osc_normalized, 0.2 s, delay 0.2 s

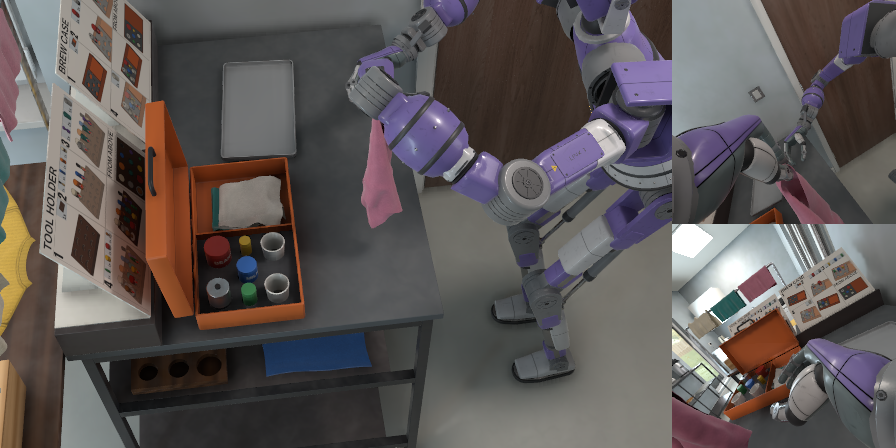R 503 -121 989, 27 88 -40, 96 -29 1, 30, tips 15 25 124, 21 69 125, 4 69 125, -12 70 122. L 499 73 1193, -12 -19 -98, 5 98 -20, 0, tips 14 -41 125, 18 -51 126, 4 -50 125, -12 -47 121. Base. Camera 718 1292 2507, -6 -58 -81, -99 12 -2

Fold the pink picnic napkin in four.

[0.000, 0.000, 0.000, 0.000, 0.000, 0.000, 0.39, 0.000, 0.000, 0.000, 0.000, 0.000, 0.000, 0.000, 0.000, 0.000, 0.000, 0.000, 0.000, 0.000, 0.000, 0.000, 0.000, 0.000, 0.000, 1.00, 0.000, 0.000, 0.000, 0.000, 0.000, 0.000, 0.000, 0.000, 0.000, 0.000, 0.000, 0.000, 0.000, 0.000, 0.000]
